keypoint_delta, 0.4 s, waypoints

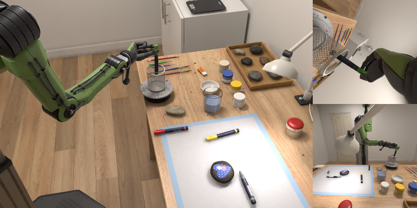R -46 759 1221, 94 4 33, -34 14 93, 11, tips 15 34 125, 24 60 125, 7 60 126, -10 43 55. Camera 980, -3 66 75, 100 5 0

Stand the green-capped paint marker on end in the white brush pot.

R498546492496502511504498489t502521493i498491498m499490496r500500500
